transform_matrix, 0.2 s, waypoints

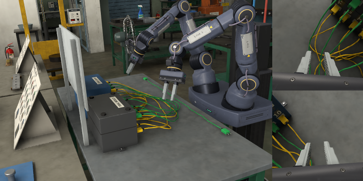R 499 -292 989, 40 -31 -87, -62 -78 -1, 29. L 489 185 979, 39 31 -87, 62 -78 0, 29. Camera 1033 1238 1456, -33 -88 -35, -93 37 -6
right matrix: 0.674 -0.624 0.395 0.499 -0.542 -0.782 -0.308 -0.292 0.501 -0.006 -0.865 0.989; gripper: 0.029
left matrix: 0.677 0.623 0.391 0.489 0.541 -0.782 0.310 0.185 0.499 0.001 -0.867 0.979; gripper: 0.029

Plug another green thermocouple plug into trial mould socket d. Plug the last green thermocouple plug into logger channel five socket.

right matrix: 0.587 -0.732 0.345 0.460 -0.636 -0.681 -0.363 -0.330 0.501 -0.006 -0.866 0.978
left matrix: 0.585 0.738 0.337 0.451 0.640 -0.675 0.368 0.223 0.499 0.000 -0.867 0.970
